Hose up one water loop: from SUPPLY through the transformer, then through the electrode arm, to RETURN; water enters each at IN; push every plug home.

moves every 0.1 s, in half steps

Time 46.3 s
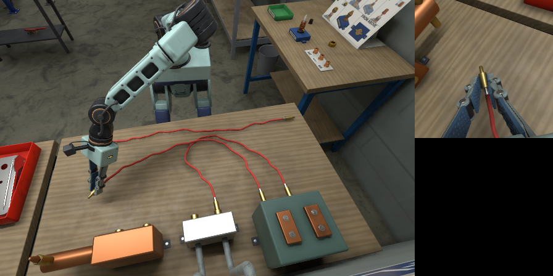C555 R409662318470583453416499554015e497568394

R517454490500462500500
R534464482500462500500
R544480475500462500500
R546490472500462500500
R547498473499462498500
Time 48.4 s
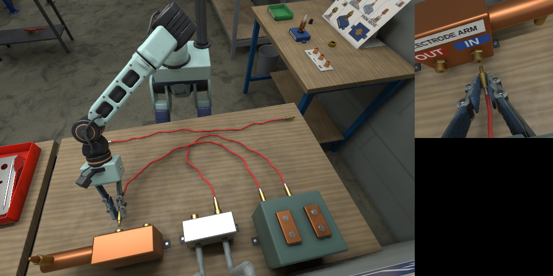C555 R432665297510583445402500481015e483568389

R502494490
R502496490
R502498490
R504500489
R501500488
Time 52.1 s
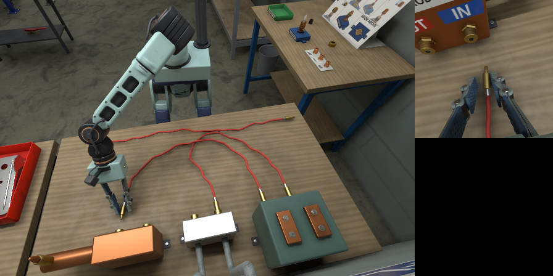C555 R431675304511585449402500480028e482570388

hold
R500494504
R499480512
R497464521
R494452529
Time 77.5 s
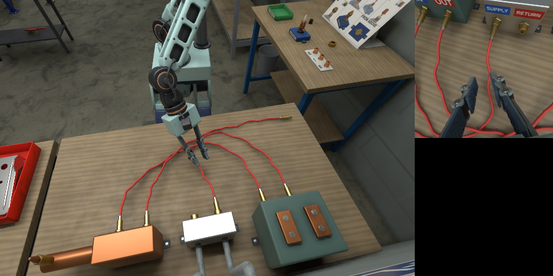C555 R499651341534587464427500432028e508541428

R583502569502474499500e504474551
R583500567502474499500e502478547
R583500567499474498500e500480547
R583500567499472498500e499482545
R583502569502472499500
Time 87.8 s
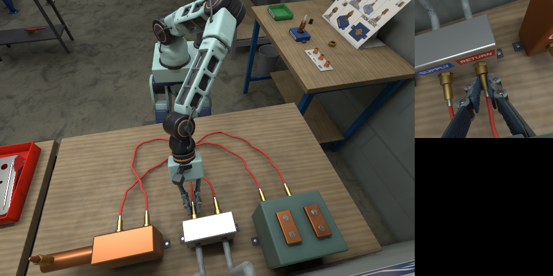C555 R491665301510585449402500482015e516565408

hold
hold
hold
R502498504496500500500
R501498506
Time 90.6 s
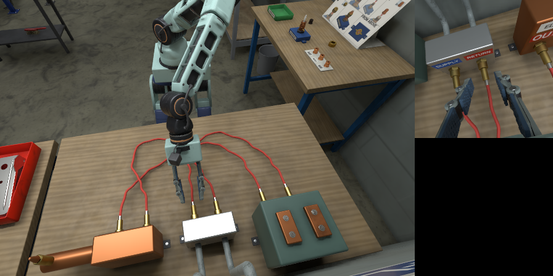C555 R490652308510584446402500482045e516555416

R495424522
R496430515e501474530
R498444510
R501456506
R500466504
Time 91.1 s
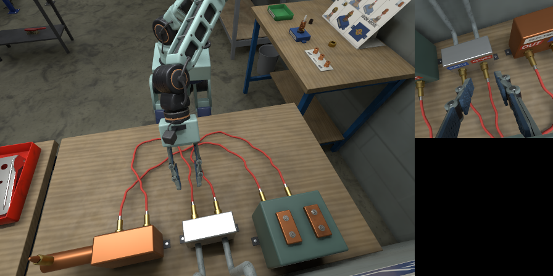C555 R489636312509584447402500483045e515547425

R501476502
R500486500
hold
R500500500
hold
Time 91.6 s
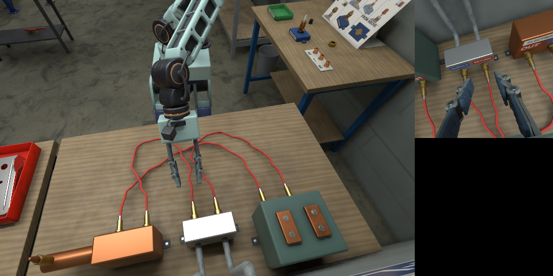C555 R489633312510584447402500482045e515546426

hold
hold
hold
hold
hold
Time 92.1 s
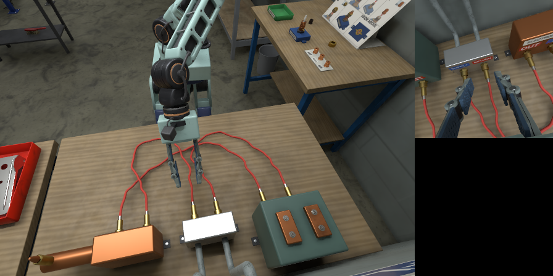C555 R489633312510584447402500483045e515546426

done
